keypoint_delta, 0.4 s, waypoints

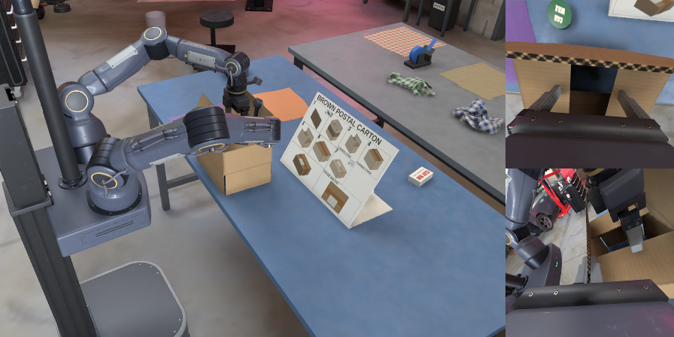R -83 837 1288, -61 44 66, 78 47 41, 3. L -53 884 1409, -3 100 -2, 48 -1 -88, 110. Base. Camera 1083, 0 61 79, 100 -1 0

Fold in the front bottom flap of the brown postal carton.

R508506506493495494484494490 L500501500502499495498499504 B500500500
